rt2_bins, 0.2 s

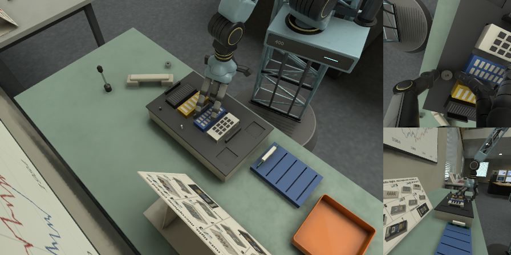R 483 -166 106, 1 0 -100, 100 4 1, 36, tips 0 -30 176, 30 125 156, 0 29 178, -30 125 157. Base. Camera 1115 100 899, -46 -30 -84, -50 87 -3

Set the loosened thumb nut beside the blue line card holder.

0 128 128 128 128 128 57 196 128 128 128 128 128 128 128 128 128 128 128 128 128 128 128
